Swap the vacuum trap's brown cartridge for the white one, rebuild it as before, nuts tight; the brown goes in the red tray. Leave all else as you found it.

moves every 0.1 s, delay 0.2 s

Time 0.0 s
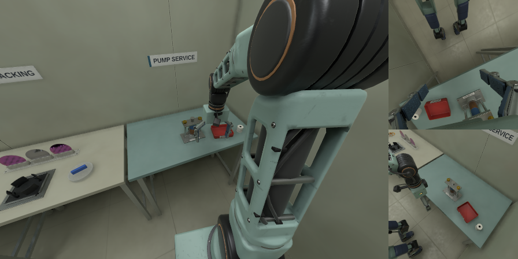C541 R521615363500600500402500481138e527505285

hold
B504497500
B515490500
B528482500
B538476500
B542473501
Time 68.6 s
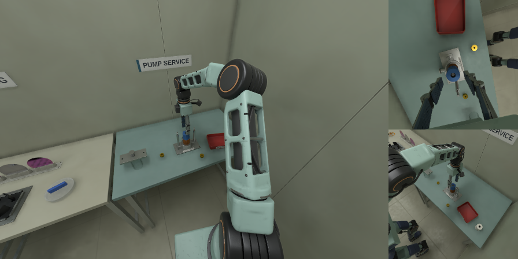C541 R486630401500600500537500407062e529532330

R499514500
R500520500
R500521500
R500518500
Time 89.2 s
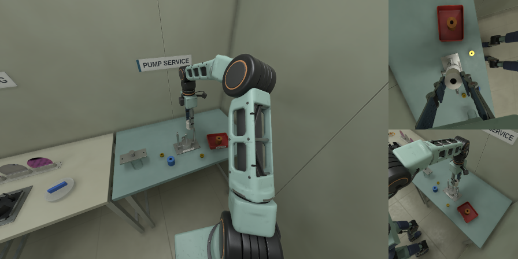C541 R490620402500600500537500407044e532529327

R496519500e500506505
R499511500e500503502
Re501501500
R500500500
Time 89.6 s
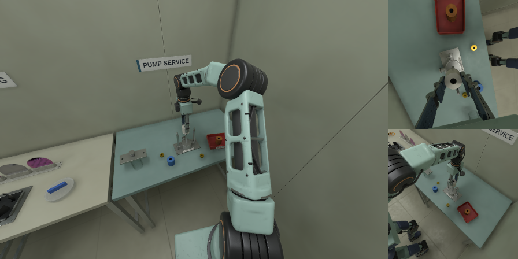C541 R485629401500600499537500407044e529532330

hold
hold
hold
R500506499
R500512499
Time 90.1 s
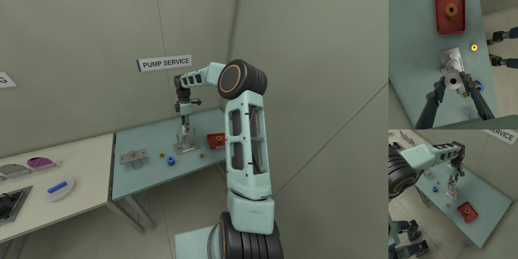C541 R485629401500600500537500407044e529532330

R500517500
R500520500
R500527500
R500532500
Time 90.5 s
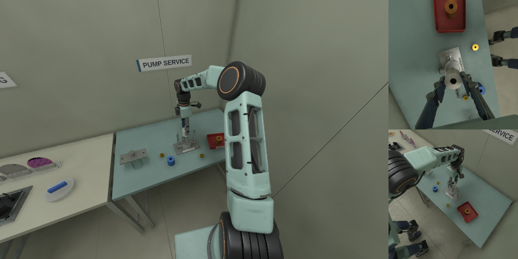C541 R485634401500600499537500407044e529534331

R500533500
R500529500501500500500
R500520500
R500512499
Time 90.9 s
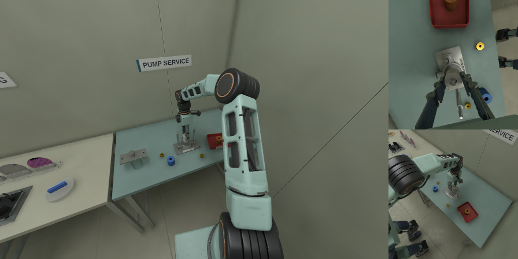C541 R485648401500600499537499407044e529538335

R500505500
hold
hold
R500501500500500500516
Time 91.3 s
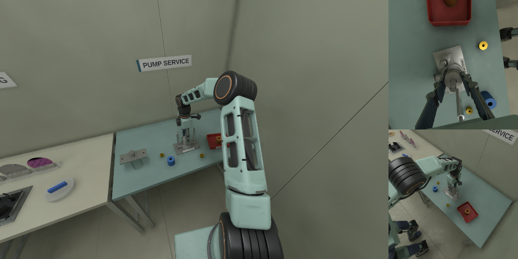C541 R485652401500600500537500407044e528540337

hold
R500499500
R500496500
R500488500
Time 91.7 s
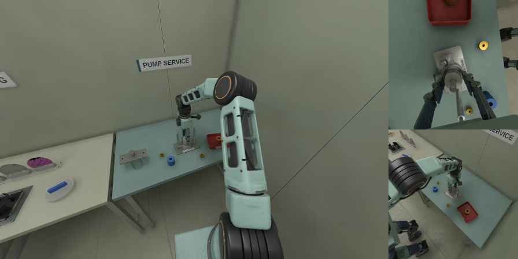C541 R485653401500600500537500407059e528541337

R500479500
R500467500
R500458500
R500455500
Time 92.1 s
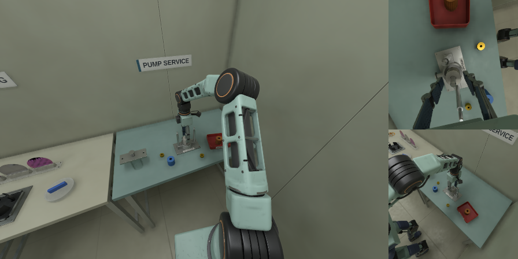C541 R485646401500600500537500407060e528538335

R500459500500500500503
R498468497
R495476492
R489484482
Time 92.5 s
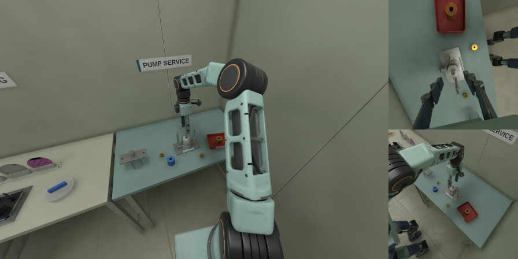C541 R485627401500600501537501407063e529532329

R482490472
R477498464
R474507460e495487485
R474516459
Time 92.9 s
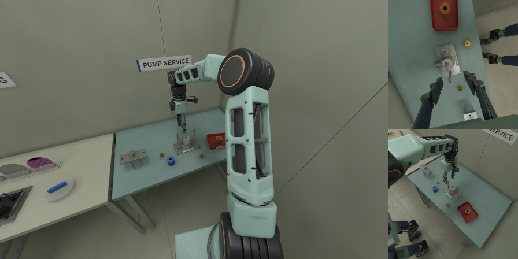C541 R479621392500600501537501407063e528526323

R476523462
R479531466
R482537471
R488540480
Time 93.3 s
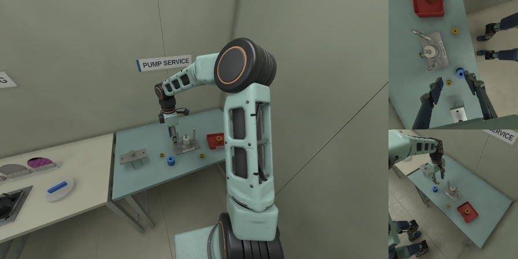C541 R469629374500600501537501407063e524521318

R492541487
R496533495
R499523498
R500511500
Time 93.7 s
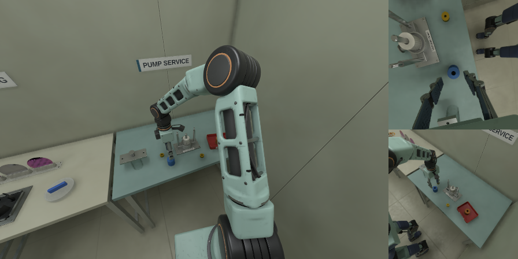C541 R464646366500600500537500407063e519524321

hold
hold
R500500500
hold
hold
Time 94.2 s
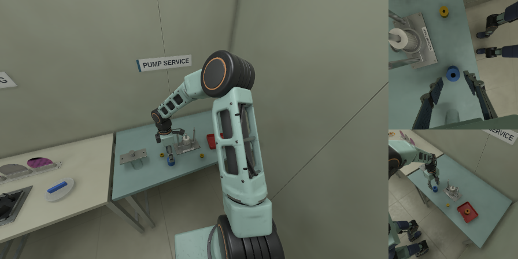C541 R464651366500600500537500407063e518526323

R500507500
R500514500
R499520500
R499522500
R500519500
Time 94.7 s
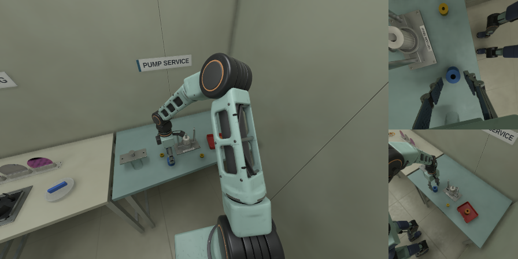C541 R464655366500600500537500407063e517528325

R500513500
R500507499
hold
hold
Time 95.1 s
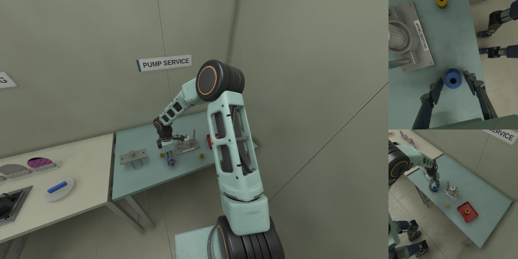C541 R463662366500600500537500407063e515531328

R500500501500500500476
hold
R500500500
hold
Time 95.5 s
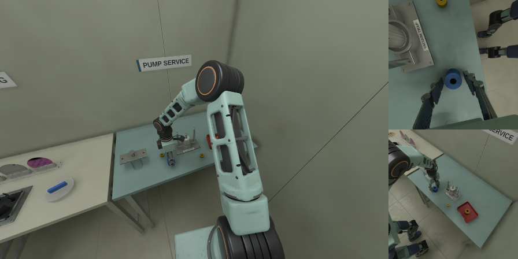C541 R463662366500600500537500407056e515532328

hold
hold
R500500500500500500494
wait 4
R500490500
R501479501
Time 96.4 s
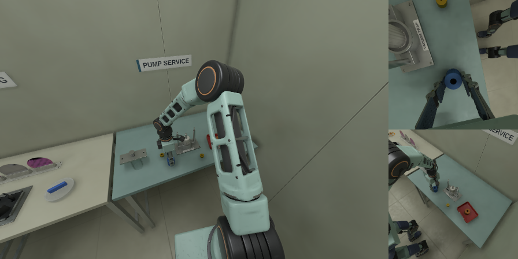C541 R463662366500600500537500407044e515532328

R502467502
R503459504
R506454509
R508454513
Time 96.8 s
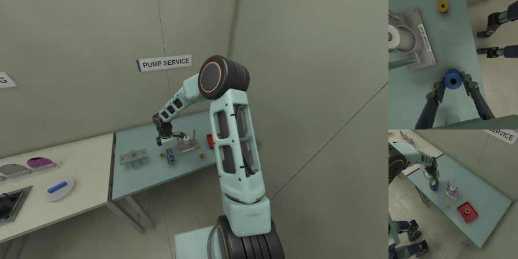C541 R464654367500600500537500407044e517528325

R512456519
R515459524
R518464528
R520468532
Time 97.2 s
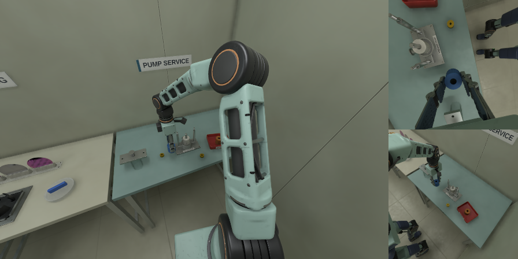C541 R467634372500600500537500407044e523521318

R522476535
R524484538
R522495535
R519504530
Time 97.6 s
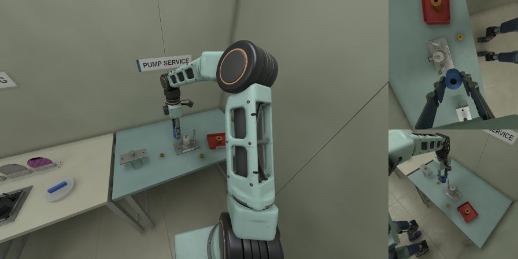C541 R476620386500600500537500407044e526522320

R515513522
R510520516
R505522508
R501518502
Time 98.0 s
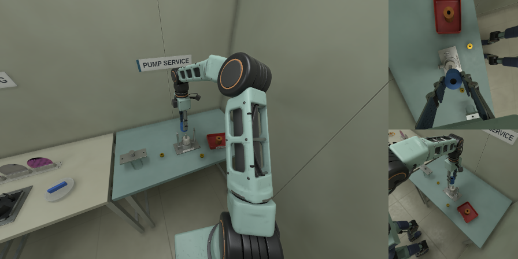C541 R484621399500600499537499407044e528529327

R500510500
R500503500
hold
hold
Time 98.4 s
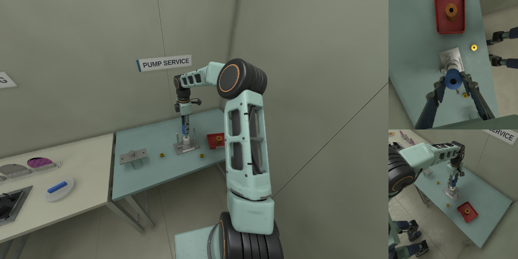C541 R485629401500600500537500407044e529532329

hold
R500505500e503503503
R500511500
R500515500
R500515499
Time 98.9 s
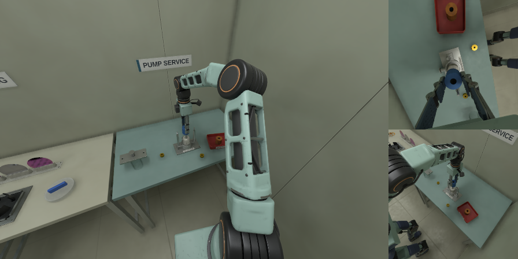C541 R485630401500600500537500407044e529532330

R500517500
R500518500
R500515500
R500510500
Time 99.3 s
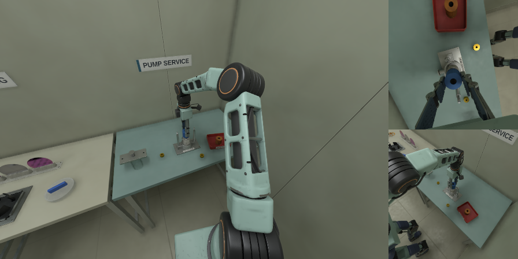C541 R485638401500600500537500407044e529534332

R500504500
hold
R500501500
hold
R500501500500500500516
hold
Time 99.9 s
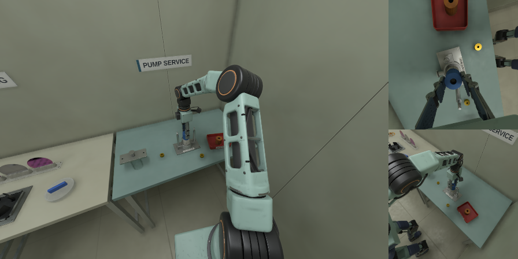C541 R485641401500600500537500407044e529536333

R500500500
R500498500
R500496500
R500489500
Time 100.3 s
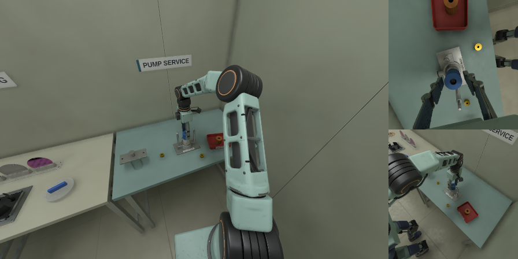C541 R485641401500600500537500407060e529536333

R500480500
R500471500
R499467500500500500520
R496470498
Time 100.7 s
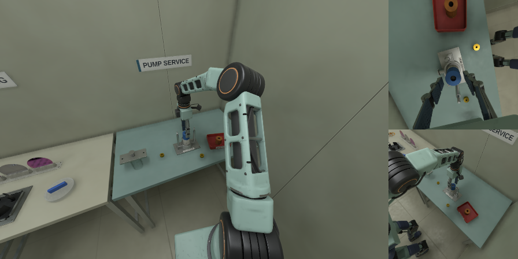C541 R485635401500600500537500407060e529534332

R492477495
R481483489
R469487484
R460490478
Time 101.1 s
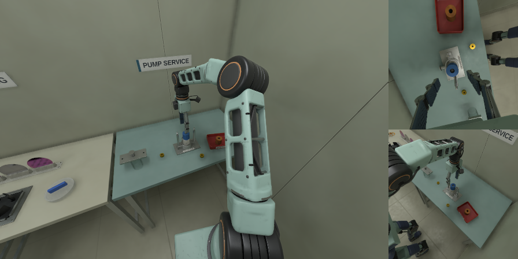C541 R483623400500600500537500407080e528530328

R456495476
R455498475
R455500476
R455502476
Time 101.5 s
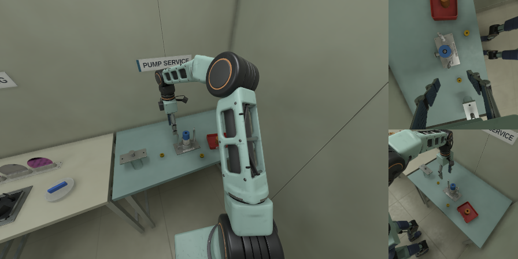C541 R465620390500600500537500407080e521527325

R455504476
R455506476
R455507475e477508501
R455508475e477510501
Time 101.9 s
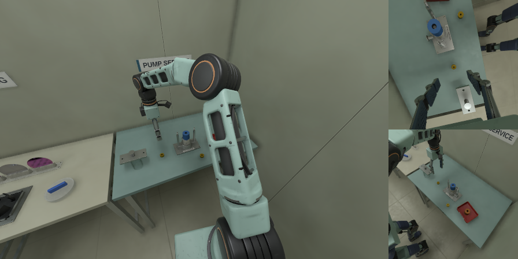C541 R446621379500600500537500407080e511528323

R456508476
R456510476
R459512478
R468512482
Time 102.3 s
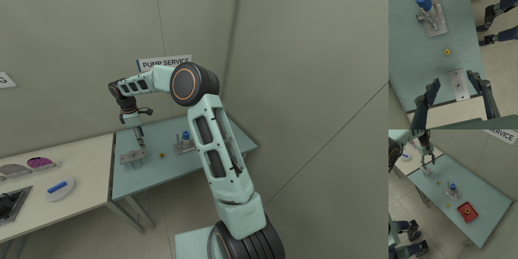C541 R427624368500600500537500407080e500532323

R478512488
R488512494
R495513498
hold
